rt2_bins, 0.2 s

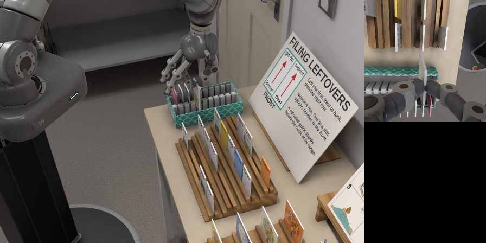R 364 413 1013, -7 -8 -99, -65 -75 11, 0, tips 0 -13 175, 30 99 174, 0 9 178, -30 99 174. Base. Camera 1039 -619 1946, -43 61 -67, 84 54 -5

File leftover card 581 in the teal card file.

0 114 163 125 128 128 128 254 128 128 128 128 126 128 128 128 128 128 126 128 128 128 128
